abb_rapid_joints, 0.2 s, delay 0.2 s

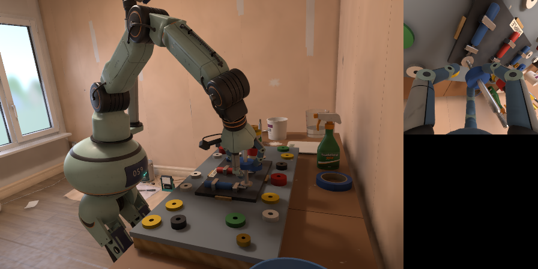R joints 23 42 78 29 66 -128, 529 -131 912, 0 42 -91, 0 91 42, 50, tips 0 -32 147, 28 17 146, -30 17 147. Torso joints 263. Base. Camera 713 -818 1196, -39 88 -25, 92 38 -8
MoveAbsJ [23.4,41.8,78.0,28.7,66.1,-128.2], vmax, fine, tool0;
g_MoveTo 50.3;
Set_thumb [0.0,-32.2,146.5];
Set_index [27.8,16.7,146.5];
Set_middle [-30.1,17.3,146.7];
Set_torso [263.2];
Set_base [0.0,0.0,0.0];

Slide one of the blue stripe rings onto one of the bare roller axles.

MoveAbsJ [24.0,47.0,77.5,31.8,63.7,-132.4], vmax, fine, tool0;
g_MoveTo 46.5;
Set_thumb [0.0,-38.2,146.5];
Set_index [27.3,17.8,145.4];
Set_middle [-24.1,17.3,144.5];
Set_base [-0.2,-0.2,0.0];
